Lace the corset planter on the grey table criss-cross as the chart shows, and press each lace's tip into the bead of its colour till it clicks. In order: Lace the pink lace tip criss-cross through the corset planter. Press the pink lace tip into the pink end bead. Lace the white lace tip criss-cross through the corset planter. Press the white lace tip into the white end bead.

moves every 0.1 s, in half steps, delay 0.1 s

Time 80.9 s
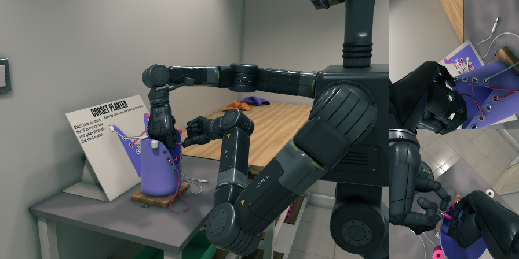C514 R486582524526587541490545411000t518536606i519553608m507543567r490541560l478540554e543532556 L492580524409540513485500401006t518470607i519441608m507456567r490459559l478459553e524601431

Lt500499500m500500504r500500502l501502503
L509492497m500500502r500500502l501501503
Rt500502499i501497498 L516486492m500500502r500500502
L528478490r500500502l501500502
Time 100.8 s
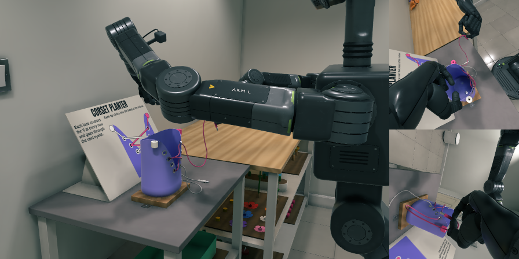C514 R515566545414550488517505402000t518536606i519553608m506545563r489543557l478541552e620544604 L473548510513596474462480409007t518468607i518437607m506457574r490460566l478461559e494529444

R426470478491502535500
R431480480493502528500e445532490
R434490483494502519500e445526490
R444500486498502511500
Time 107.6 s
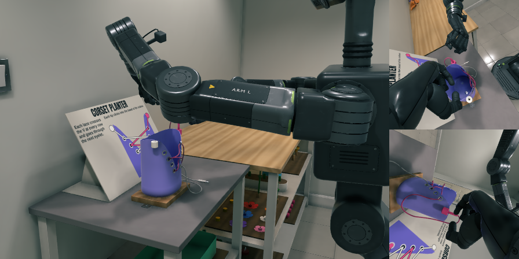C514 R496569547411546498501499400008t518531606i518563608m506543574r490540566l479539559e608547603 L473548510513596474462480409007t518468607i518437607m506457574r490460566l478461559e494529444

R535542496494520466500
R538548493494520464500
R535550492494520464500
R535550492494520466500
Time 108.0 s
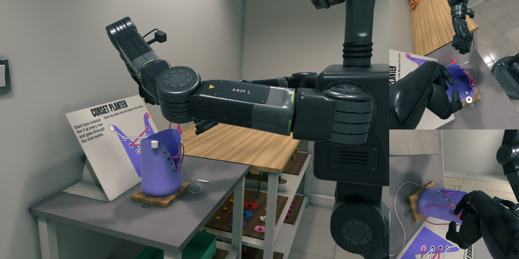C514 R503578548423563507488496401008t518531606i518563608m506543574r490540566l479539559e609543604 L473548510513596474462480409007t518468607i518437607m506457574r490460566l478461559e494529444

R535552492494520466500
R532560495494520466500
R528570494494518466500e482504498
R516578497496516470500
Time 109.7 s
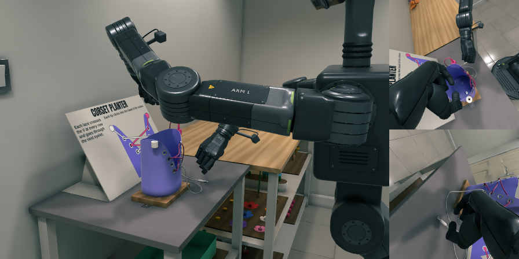C514 R512613548458589517462500407008t518531606i518563608m506543574r490540566l479539559e602549602 L473548510513596474462480409007t518468607i518437607m506457574r490460566l478461559e494529444

R503524497513502529500
R505526496513502531500
R505526496513500529500
R502522495511500524500
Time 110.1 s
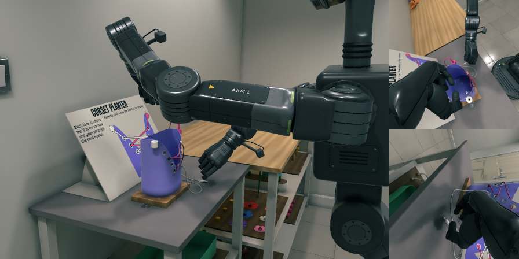C514 R512617548445580524461500408008t518531606i518563608m506543574r490540566l479539559e607555602 L473548510513596474462480409007t518468607i518437607m506457574r490460566l478461559e494529444

R501520497509500518500
R499516498
R499512498
R499502498501500502500
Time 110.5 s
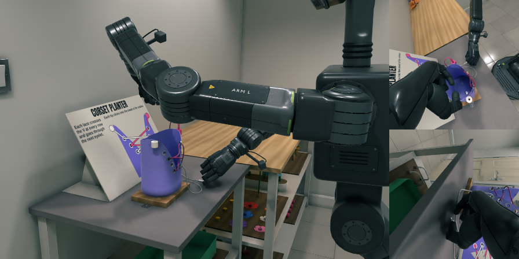C514 R511622548435571528461500408008t518531606i518563608m506543574r490540566l479539559e611562600 L473548510513596474462480409007t518468607i518437607m506457574r490460566l478461559e494529444

hold
R501498497
Rt500503500i500497500
Rt500505500i500495500
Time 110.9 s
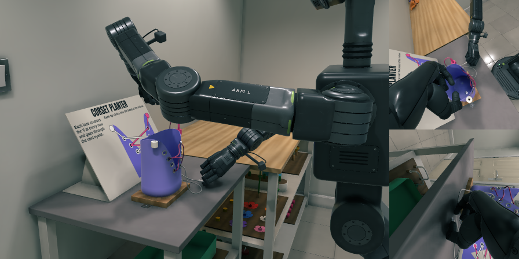C514 R511622548435570528461500408008t518531606i518563608m506543574r490540566l479539559e611563600 L473548510513596474462480409007t518468607i518437607m506457574r490460566l478461559e494529444

Ri500495500
Ri501495500
Ri501495500
Rt500501500i501495500
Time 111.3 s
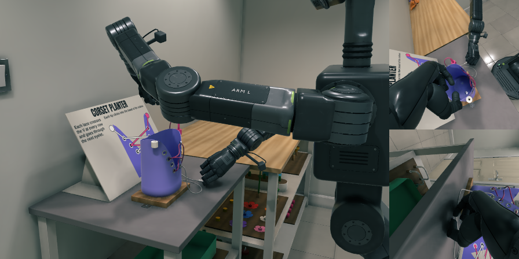C514 R511622548435570528461500408000t518535606i519557608m507543574r490540566l479539559e611563600 L473548510513596474462480409007t518468607i518437607m506457574r490460566l478461559e494529444

Rt500502500i500495500
Rt500503500i500496499
Rt500503500
Rt500500499
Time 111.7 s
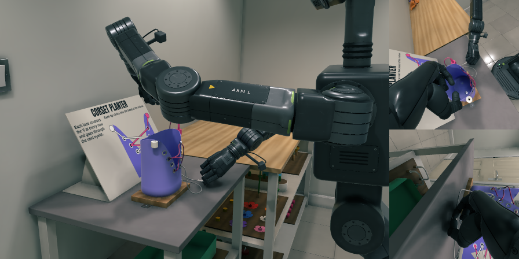C514 R511622548435571528461500408000t517537607i519552608m507543574r490540566l479539559e611563600 L473548510513596474462480409007t518468607i518437607m506457574r490460566l478461559e494529444

Rt501502498i501496498m500500498r500500498l500501499
Rm500500497r500500497l501500497
Rm500500497
Rm500500497r500500497l500500497
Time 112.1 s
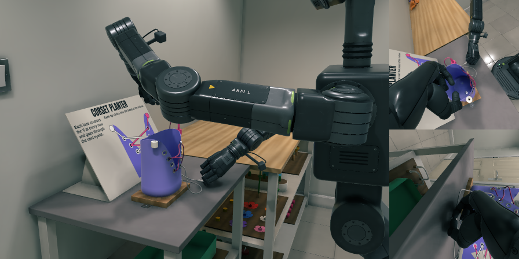C514 R511622548435570528461500408000t518537606i519552608m507543572r490540564l479539557e611563600 L473548510513596474462480409007t518468607i518437607m506457574r490460566l478461559e494529444

R506494498t500502499i500498499m500500497r500500497 L504502501
R513488493498500501500r500501498 L511508507
R523476487497500503500m500501498l500501499 L523522517e499510498
R538462480495500504500i500497499 L533540526e497510492
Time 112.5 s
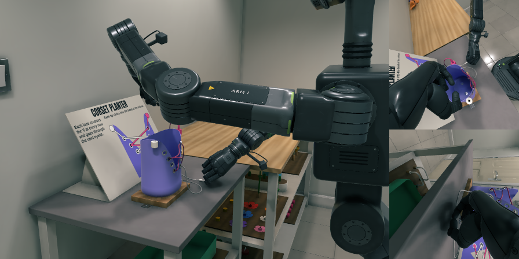C514 R512622547435571527461500408000t518537606i519552608m507543569r490540561l479539555e612563600 L474549511513596474462480409007t518468607i518437607m506457574r490460566l478461559e494530444

R544446467491502505500 L538562529e496520489
R539436448487502505500 L538582529501502497500e498540494
R518432432484502508500 L529596522
R495438421482500509500 L517604513
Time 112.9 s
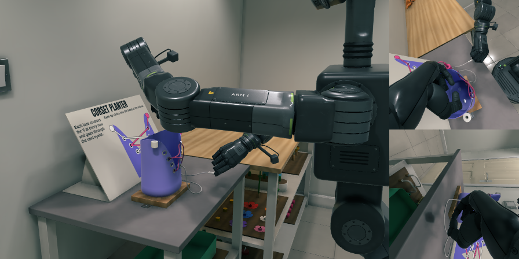C514 R521610539432570523460491409000t518537606i519551608m507544567r490541561l478540555e619561601 L482563518514595474461481410007t518468607i518437607m506457574r490460566l478461559e493534443

R478446414480500509500 L506600504
R471446413478502510500 L502588499
R464450417479502512500e439550471 L501574497
R452456430481502511500e434544469 L503560497
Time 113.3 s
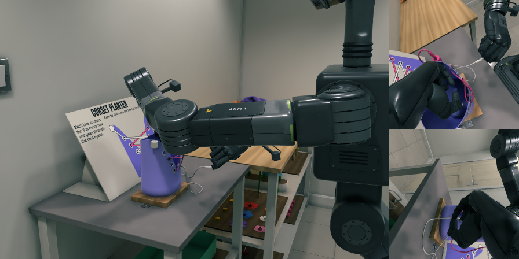C514 R516599522428568513460476411000t518537606i519551608m507544567r490541561l478540555e611569597 L483583519514595474461481410007t518468607i518437607m506457574r490460566l478461559e494546442

R439466448484500508500 L501544497
R432480471487500507500 L501528497
R436490487491500505500t500503499 L499514498
R446496496495500504500 L501504497
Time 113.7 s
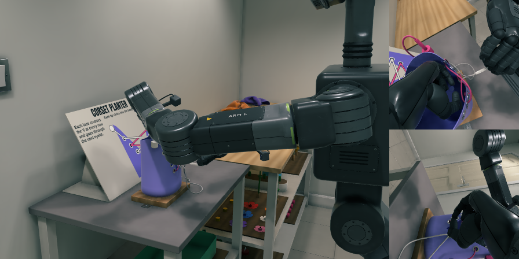C514 R503594513425565507462464415000t518537606i519551608m507544567r490541561l478540555e598576591 L483592519514595474461481410007t518468607i518437607m506457574r490460566l478461559e495551441

R460496500497500503500r500501499
R475498501
R487498498498500501500
R495498498 L502498499
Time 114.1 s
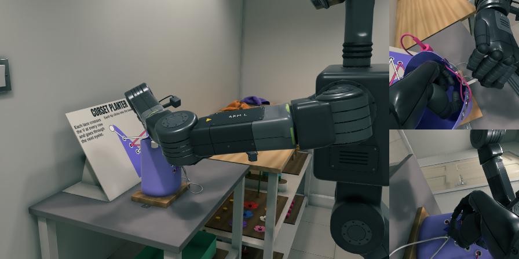C514 R495593513424564505462462416000t517537606i519551608m507544567r490542560l478540554e593577589 L483592519514596474461481410007t518468607i518437607m506457574r490460566l478461559e495552441

hold
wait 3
R498498501
R491498503499500498500
R481498507499498496500
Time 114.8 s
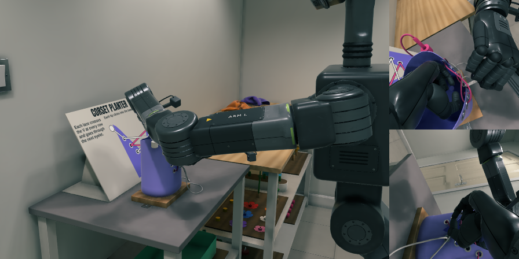C514 R495593513424565505462461416000t517537606i519551608m507544567r490542560l478540554e592577589 L483592519514596474461481410007t518468607i518437607m506457574r490460566l478461559e495552441

R476498509498496494500
R476496509
R479498507499498496500 L501498497
R485498505499498496500 L501502497
